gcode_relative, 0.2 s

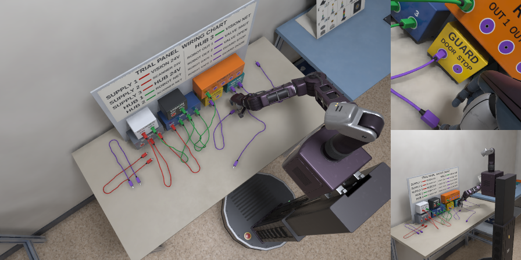R 500 -65 60, 0 -2 -100, 100 5 0, 17, tips 13 19 104, 13 60 105, 5 36 62, -8 33 55, -18 33 50. Base. Camera 80 473 1322, 32 -22 -92, -58 -81 -1

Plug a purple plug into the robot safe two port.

G91 G1 X0.2 Y3.4 Z-10.4 A-0.6 B0.2 C0.0 S16.6
